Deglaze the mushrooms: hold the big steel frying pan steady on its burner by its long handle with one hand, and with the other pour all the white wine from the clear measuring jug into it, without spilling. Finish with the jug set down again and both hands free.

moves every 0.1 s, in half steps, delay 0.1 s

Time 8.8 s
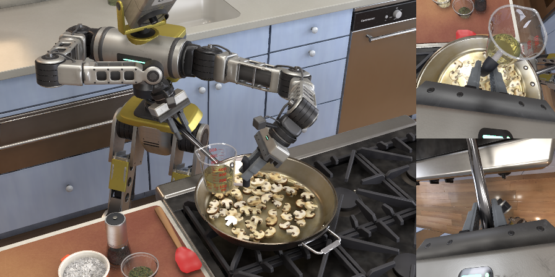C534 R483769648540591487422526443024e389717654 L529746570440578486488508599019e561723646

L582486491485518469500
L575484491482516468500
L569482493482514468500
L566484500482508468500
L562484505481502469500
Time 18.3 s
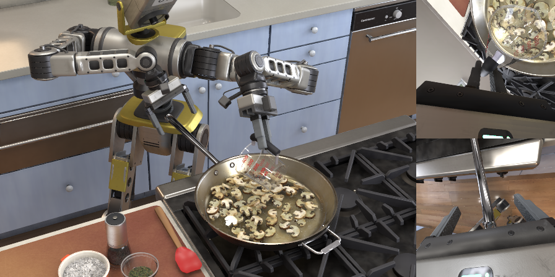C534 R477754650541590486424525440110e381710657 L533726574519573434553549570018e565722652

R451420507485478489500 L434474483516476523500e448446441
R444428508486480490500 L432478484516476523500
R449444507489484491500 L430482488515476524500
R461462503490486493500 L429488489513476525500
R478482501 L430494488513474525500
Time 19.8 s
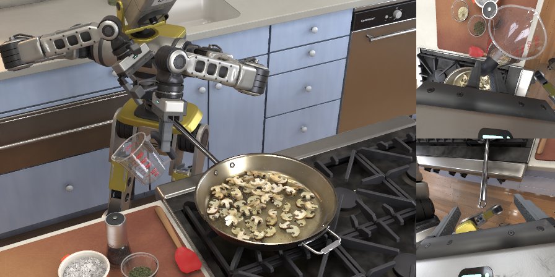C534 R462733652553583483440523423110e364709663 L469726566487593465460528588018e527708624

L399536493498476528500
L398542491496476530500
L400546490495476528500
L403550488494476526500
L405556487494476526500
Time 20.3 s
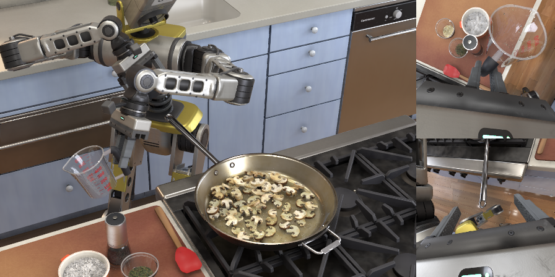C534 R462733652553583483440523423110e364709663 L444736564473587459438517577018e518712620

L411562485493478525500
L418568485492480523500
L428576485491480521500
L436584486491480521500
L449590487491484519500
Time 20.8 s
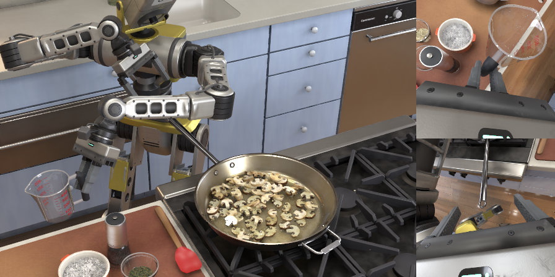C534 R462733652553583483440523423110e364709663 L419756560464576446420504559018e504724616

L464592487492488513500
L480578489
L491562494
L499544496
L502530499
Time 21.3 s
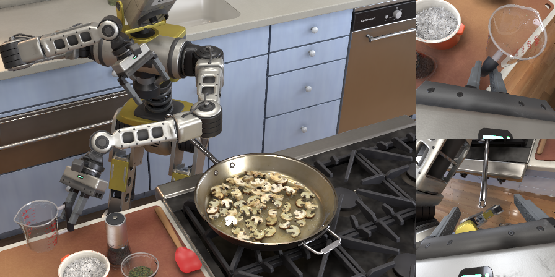C534 R462733652553583483440523423110e364709663 L411777558462571440416500554018e499735616

L502514499
L500504500
hold
hold
hold
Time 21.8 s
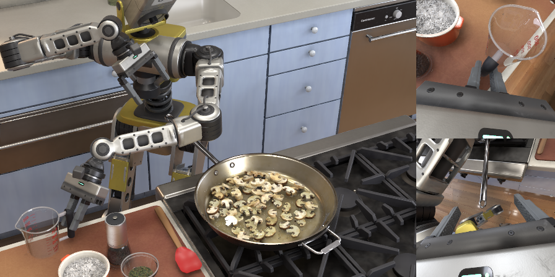C534 R462733652553583483440523423110e364709663 L411779557462570440416500554018e499736616

hold
hold
L500502500500500500531
hold
hold
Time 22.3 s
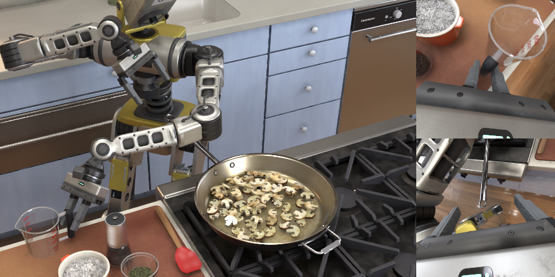C534 R462733652553583483440523423110e364709663 L411780557462570440415500553049e500736616

R500500500
L501498502
L508486511e514484500
L517468524
L525448539
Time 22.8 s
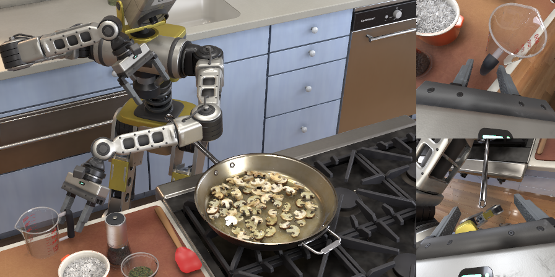C534 R462733652553583483440523423110e364709663 L412779559462570440416500554049e501735616

L529434548
L532422548
L531420547502500499540
L523430535502500499540
L515444524502500499540
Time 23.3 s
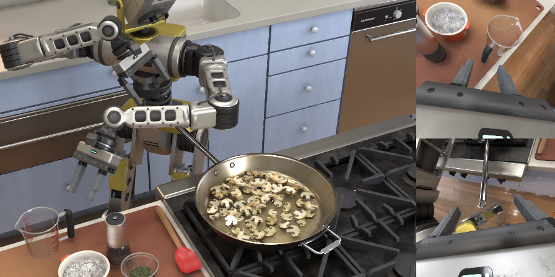C534 R462733652553583483440523423110e364709663 L420759572462570440416500554074e513725617

L506466513500500500522
hold
L500500500
hold
hold
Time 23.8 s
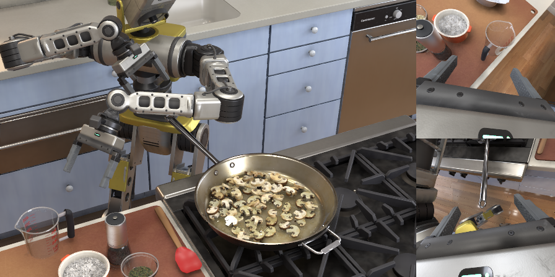C534 R462733652553583483440523423110e364709663 L422753574462570440416500554110e513723617

hold
hold
hold
hold
hold
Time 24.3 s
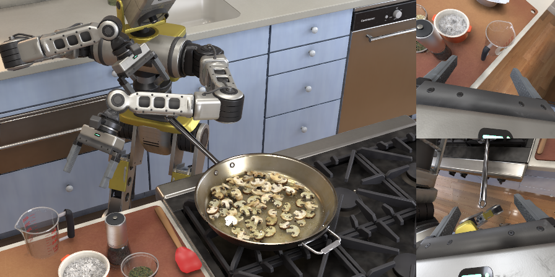C534 R462733652553583483440523423110e364709663 L422753574462571440416500554110e513723617

hold
hold
hold
hold
hold
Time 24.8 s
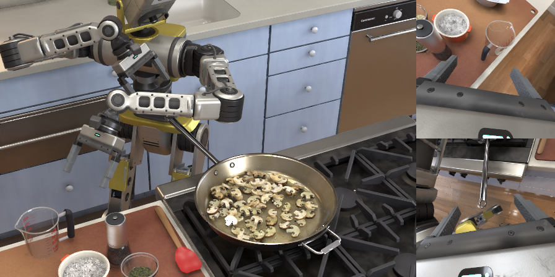C534 R462733652553583483440523423110e364709663 L422753574462571440416500554110e513723617

hold
hold
hold
hold
hold
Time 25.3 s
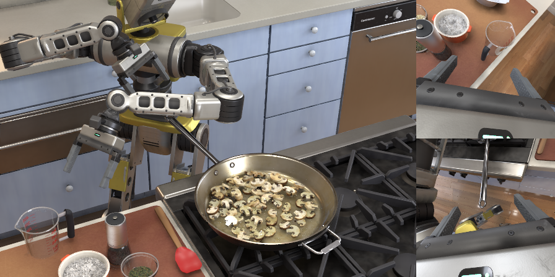C534 R462733652553583483440523423110e364709663 L422753574462571440416500554110e513723617

hold
hold
hold
hold
hold
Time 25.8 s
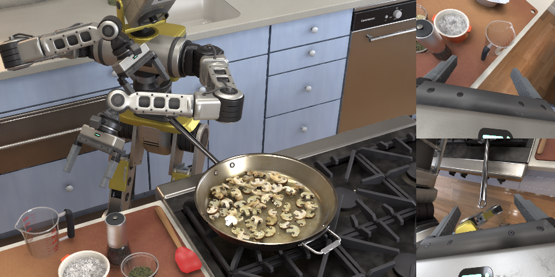C534 R462733652553583483440523423110e364709663 L422753574462571440416500554110e513723617

hold
hold
hold
hold
hold
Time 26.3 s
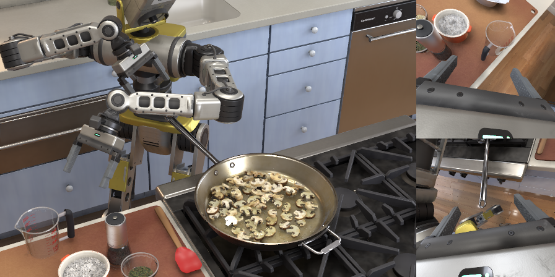C534 R462733652553583483440523423110e364709663 L422753574462571440416500554110e513723617

hold
hold
hold
hold
hold
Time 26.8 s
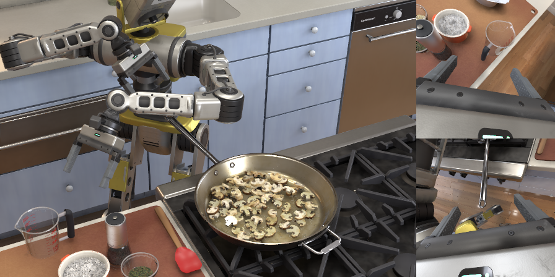C534 R462733652553583483440523423110e364709663 L422753574462571440416500554110e513723617

hold
hold
hold
hold
hold
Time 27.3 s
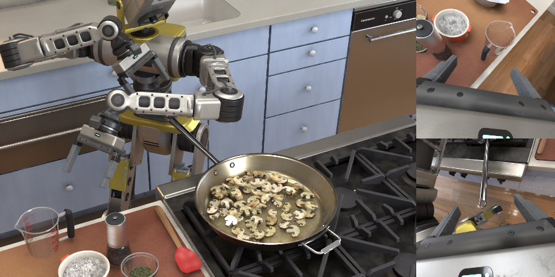C534 R462733652553583483440523423110e364709663 L422753574462571440416500554110e513723617

hold
hold
hold
hold
hold
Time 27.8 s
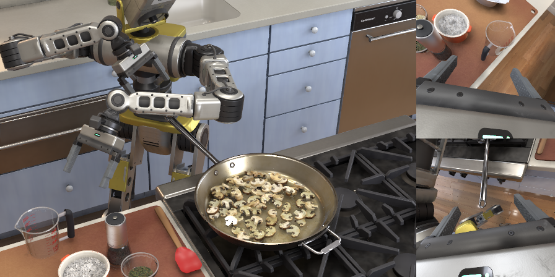C534 R462733652553583483440523423110e364709663 L422753574462571440416500554110e513723617

hold
hold
hold
hold
hold
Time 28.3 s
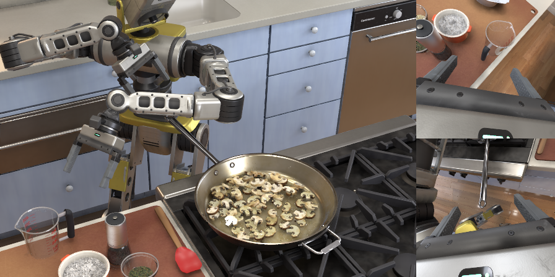C534 R462733652553583483440523423110e364709663 L422753574462571440416500554110e513723617

hold
hold
hold
hold
hold
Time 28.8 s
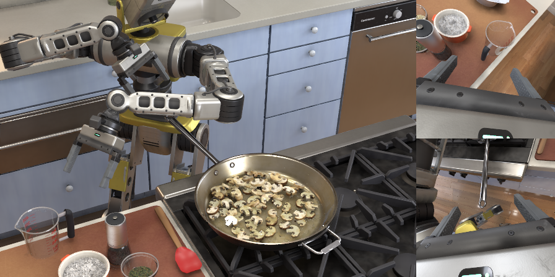C534 R462733652553583483440523423110e364709663 L422753574462571440416500554110e513723617

hold
hold
hold
hold
hold
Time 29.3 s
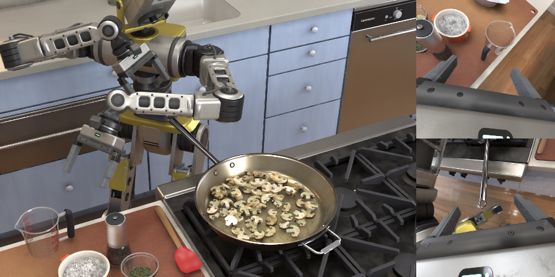C534 R462733652553583483440523423110e364709663 L422753574462571440416500554110e513723617

hold
hold
hold
hold
hold
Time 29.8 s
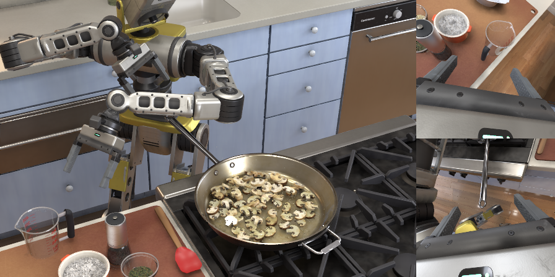C534 R462733652553583483440523423110e364709663 L422753574462571440416500554110e513723617

hold
hold
hold
hold
hold
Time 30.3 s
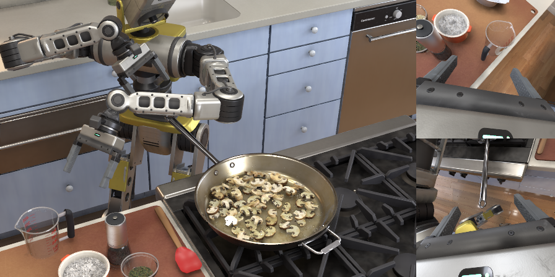C534 R462733652553583483440523423110e364709663 L422753574462571440416500554110e513723617

hold
hold
hold
hold
hold
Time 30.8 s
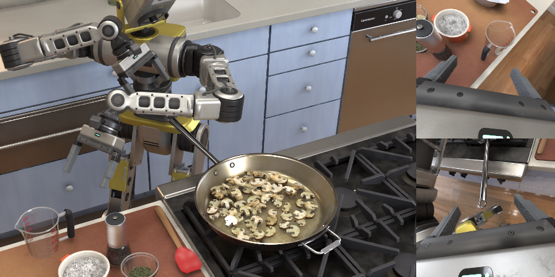C534 R462733652553583483440523423110e364709663 L422753574462571440416500554110e513723617

hold
hold
hold
hold
hold
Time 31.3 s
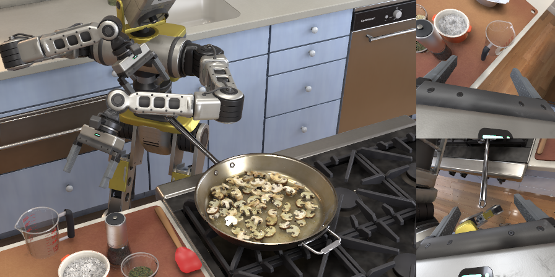C534 R462733652553583483440523423110e364709663 L422753574462571440416500554110e513723617

hold
hold
hold
hold
hold
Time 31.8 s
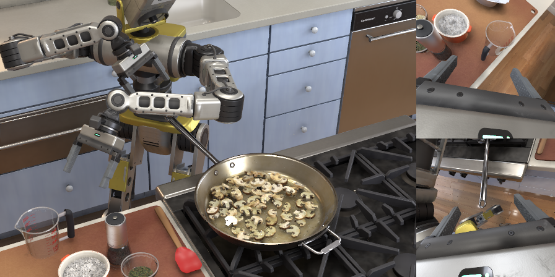C534 R462733652553583483440523423110e364709663 L422753574462571440416500554110e513723617

hold
hold
hold
hold
hold
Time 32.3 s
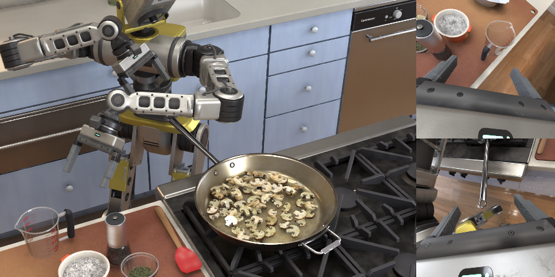C534 R462733652553583483440523423110e364709663 L422753574462571440416500554110e513723617

hold
hold
hold
hold
hold
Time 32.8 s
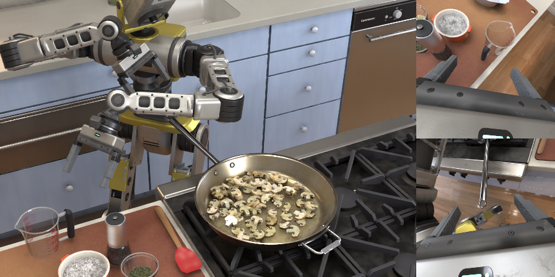C534 R462733652553583483440523423110e364709663 L422753574462571440416500554110e513723617

hold
hold
hold
hold
hold
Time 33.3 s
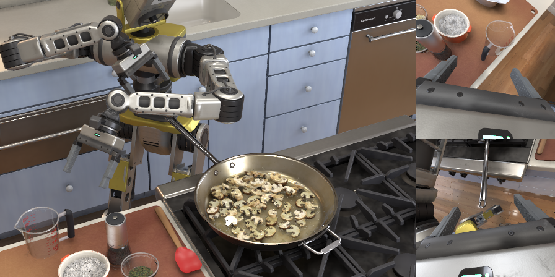C534 R462733652553583483440523423110e364709663 L422753574462571440416500554110e513723617

hold
hold
hold
hold
hold
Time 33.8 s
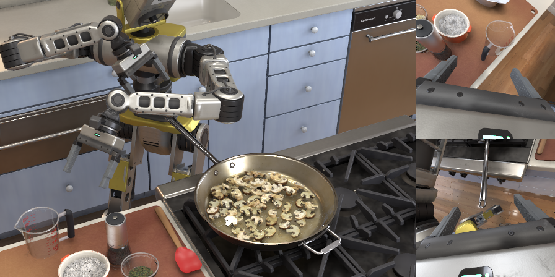C534 R462733652553583483440523423110e364709663 L422753574462571440416500554110e513723617

hold
hold
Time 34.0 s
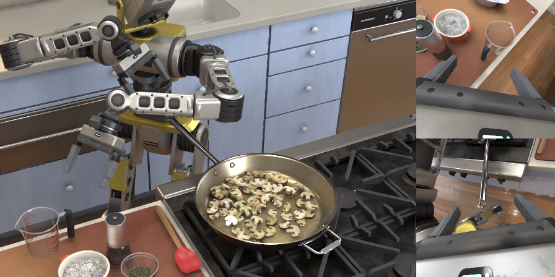C534 R462733652553583483440523423110e364709663 L422753574462571440416500554110e513723617

hold
hold
hold
hold
hold
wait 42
done
